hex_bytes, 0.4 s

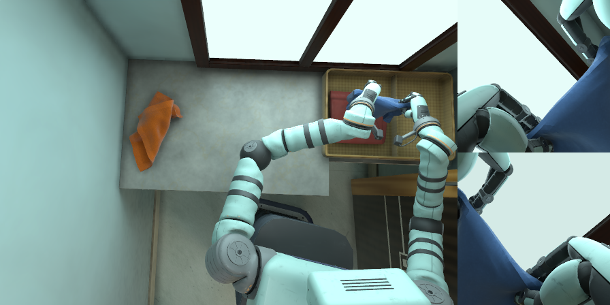R 542 1007 266, -2 94 33, 8 -33 94, 4, tips 14 28 104, 19 43 106, 2 47 104. L 432 1005 299, 19 94 28, -43 33 -84, 4, tips 13 -27 104, 18 -42 106, 2 -44 104. Base. Camera 1989, 0 99 11, 100 0 0

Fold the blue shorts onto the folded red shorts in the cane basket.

7FC7FE7FF800800800FFF800800800800800800800800800804800800800800800FFF800800800800800800800800800800800800
